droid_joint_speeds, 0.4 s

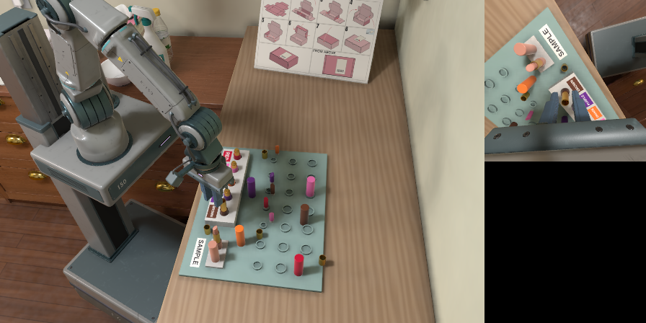R joints 22 20 17 116 -8 46 -82, 490 -55 111, 0 0 -100, -99 15 0, 22. Torso joints 515. Camera 927 -548 912, -39 57 -72, 86 51 -6

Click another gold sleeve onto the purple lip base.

[0.22, 0.21, 0.09, 0.10, -0.21, -0.26, -0.81, 0.80, 0.000]
